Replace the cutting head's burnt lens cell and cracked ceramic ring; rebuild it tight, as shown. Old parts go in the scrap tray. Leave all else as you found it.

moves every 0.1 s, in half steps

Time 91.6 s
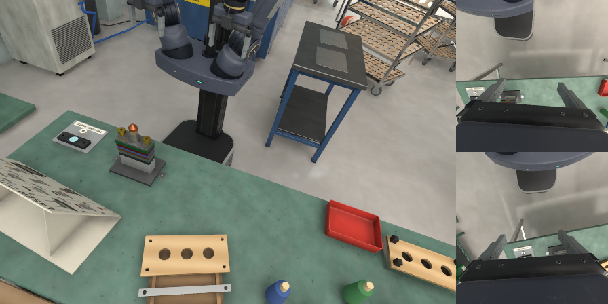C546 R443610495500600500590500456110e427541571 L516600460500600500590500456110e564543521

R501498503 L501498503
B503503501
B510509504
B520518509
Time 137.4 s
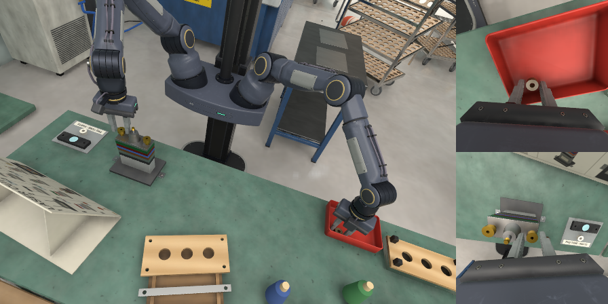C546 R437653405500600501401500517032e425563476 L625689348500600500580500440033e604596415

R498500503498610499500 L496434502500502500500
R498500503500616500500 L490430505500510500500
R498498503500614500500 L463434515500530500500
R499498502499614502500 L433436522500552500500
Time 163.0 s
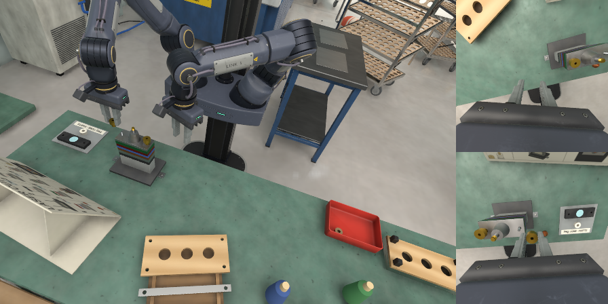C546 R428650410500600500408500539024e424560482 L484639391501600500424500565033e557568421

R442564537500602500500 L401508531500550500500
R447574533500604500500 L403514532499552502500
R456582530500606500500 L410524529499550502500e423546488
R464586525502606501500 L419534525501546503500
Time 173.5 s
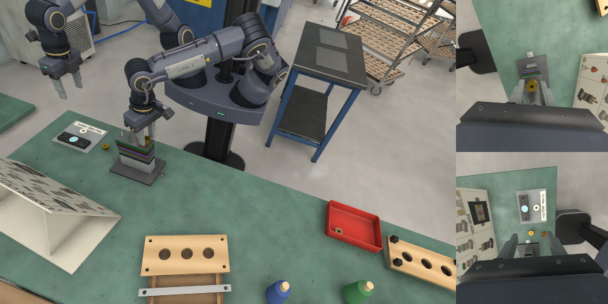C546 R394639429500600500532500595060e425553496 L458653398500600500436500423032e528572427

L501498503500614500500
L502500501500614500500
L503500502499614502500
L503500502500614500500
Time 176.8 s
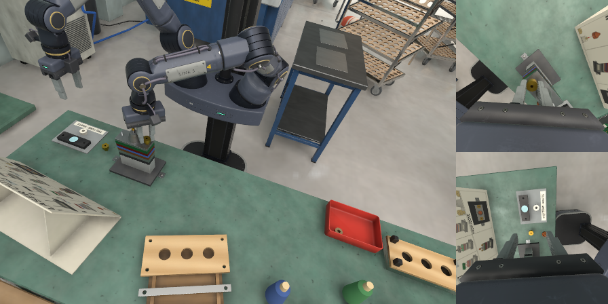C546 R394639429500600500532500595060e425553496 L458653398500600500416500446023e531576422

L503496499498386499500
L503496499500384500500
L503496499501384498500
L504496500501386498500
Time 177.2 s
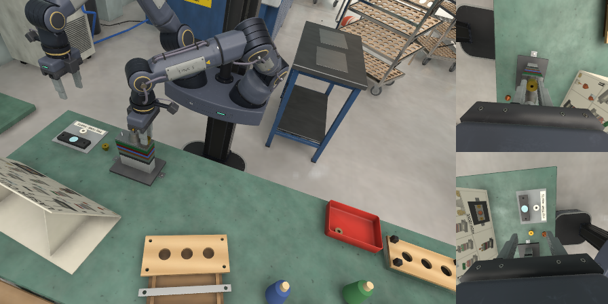C546 R394639429500600500532500595060e425553496 L458653398500600500485500401023e529573425

L504496500500384500500
L504494500498386499500
L504494500501386498500
L504494500500388500500e486494515
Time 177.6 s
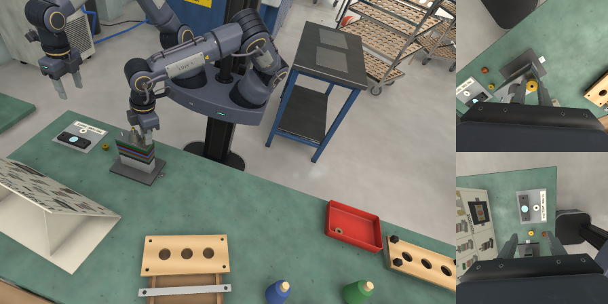C546 R394639429500600500532500595060e425553496 L458653398500600500563500422023e526570430

L504494500500386500500
L504494500500384500500
L504494500500386500500
L503494502500388500500
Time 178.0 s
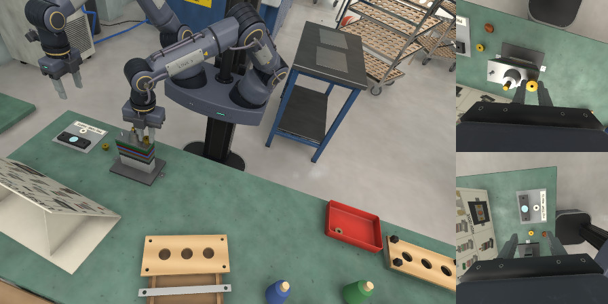C546 R394639429500600500532500595060e425553496 L458653398500600500600501494023e523568434

L503494502500386500500
L503494502501386498500
L503494502501386498500
L504494500498384499500
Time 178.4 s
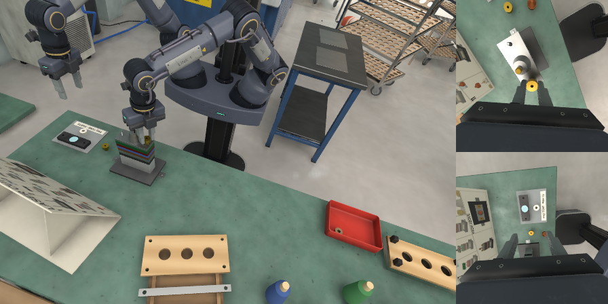C546 R394639429500600500532500595060e425553496 L458653398500600501572500570023e520567439

L504492500498386499500
L503492499499386497500
L503492499501388498500
L503492499500388500500e482500517
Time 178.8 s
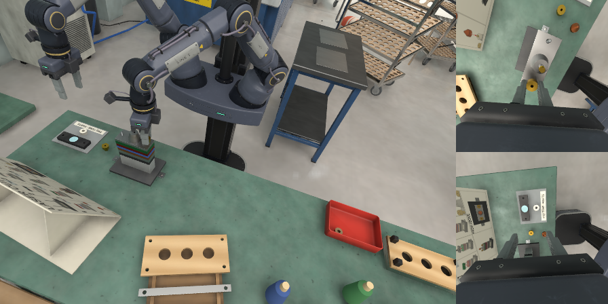C546 R394639429500600500532500595060e425553496 L458653398500600501496499600023e515566444

L503492499498404499500e486500515
L503492499498426499500
L503492499498444499500
L504492500498450499500e477506526
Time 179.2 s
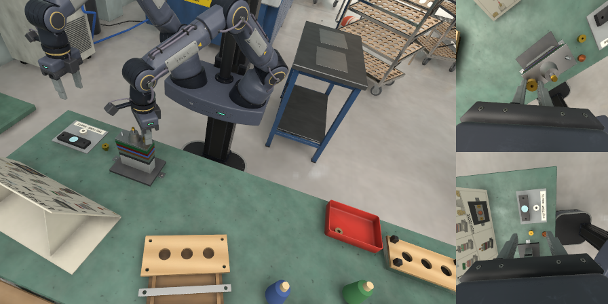C546 R394639429500600500532500595060e425553496 L458653398500600501446499584023e513566447

L504492500498454499500e456514548
L503492499498472499500e462514540
Le480508518
hold
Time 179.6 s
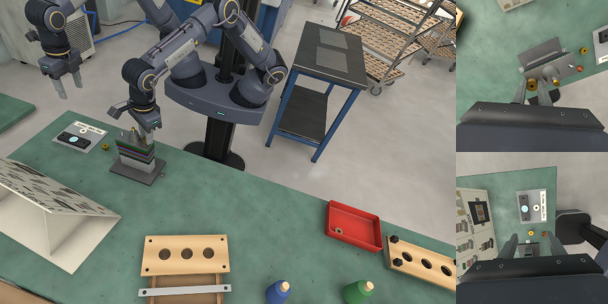C546 R394638429500600500532500595060e425552496 L458653398500600501433500574023e507568454

hold
L503492499500500500510
hold
hold
L503492499497502501500
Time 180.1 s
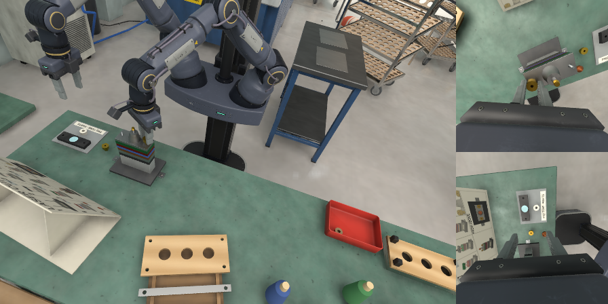C546 R394639429500600500532500595060e425552496 L458653398500600501432499573023e506568454

hold
hold
L503502502501508498500
L503500502501546498500
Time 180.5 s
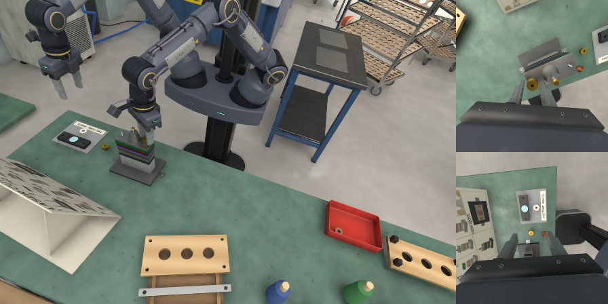C546 R394639429500600500532500595060e425552496 L458652398500600500434500575033e507568454

L503500502500588500500
L503498502499608502500
L503500502500614500500
L502498501500616500500
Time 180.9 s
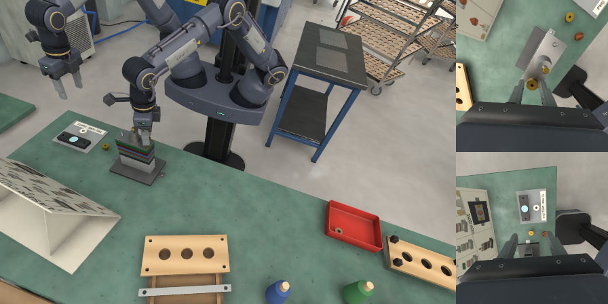C546 R394639429500600500532500595060e425552496 L458652398500600500500500600033e511566450

L502500501500614500500
L502498501502614501500
L503498502502616501500
L504498500500614500500
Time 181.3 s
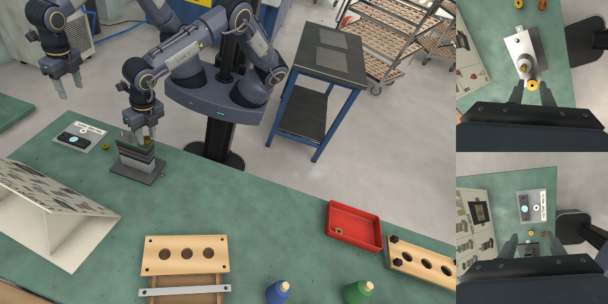C546 R394639429500600500532500595060e425552496 L458653398500600500574500567033e515566445

L503500502500612500500
L501500503500614500500
L502498501500614500500
L502498501500612500500
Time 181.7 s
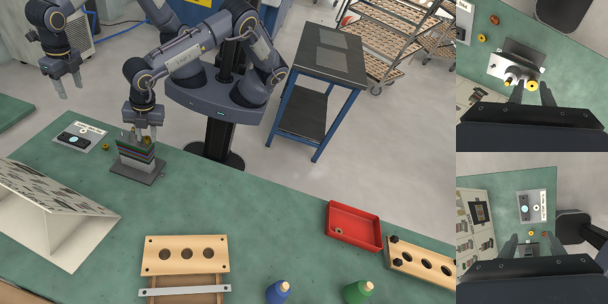C546 R394639429500600500532500595060e425552496 L458653398500600500600500490033e519566440

L503498502500614500500
L503498502500612500500
L504498500500614500500
L502500501502614501500
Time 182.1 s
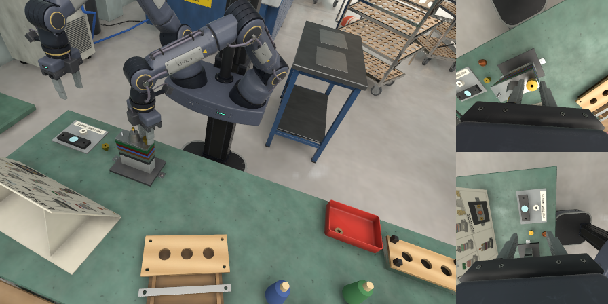C546 R394639429500600500532500595060e425552496 L458653398500600500559500419033e523568435

L502500501502612501500
L502500501500614500500
L503498502500614500500
L503498502500616500500
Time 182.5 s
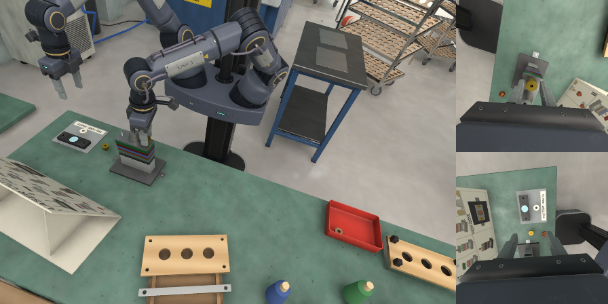C546 R394639429500600500532500595060e425552496 L458653398500600500480501402033e526570430

L503500499499612502500
L502500501499612502500
L503500502500614500500
L503498502500614500500
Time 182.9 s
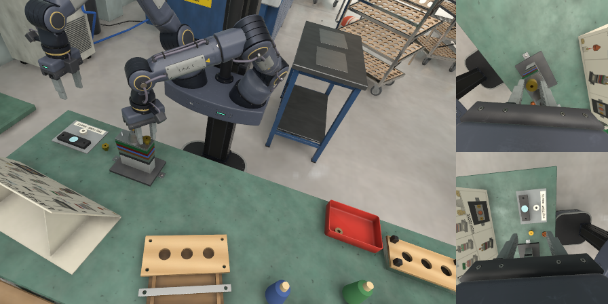C546 R394639429500600500532500595060e425552496 L458653398500600500414500449033e529573426

L502498501500614500500
L502500501500612500500
L503500502500614500500
L503498502500614500500
